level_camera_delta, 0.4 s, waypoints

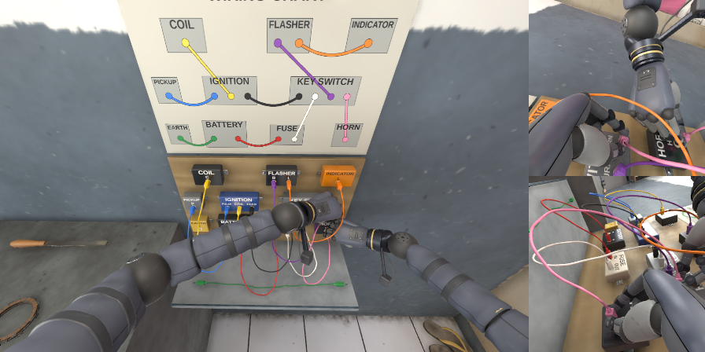R 223 625 457, -27 73 63, -92 -38 4, 0, tips 14 37 125, 16 59 126, 7 45 63, -10 43 56, -22 41 51. L 195 511 456, 22 74 63, -94 34 -7, 0, tips 9 -37 124, 24 -53 126, 7 -45 63, -10 -43 56, -22 -42 51. Base. Head 0 39. Camera 742, 0 62 78, 100 0 0

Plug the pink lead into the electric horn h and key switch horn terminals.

R500501501500500500501t502516494i503484494m500500500r500500500l500500500 L499500501500500500500t506486496i494512495m500500500r500500500l501501501 B500500500
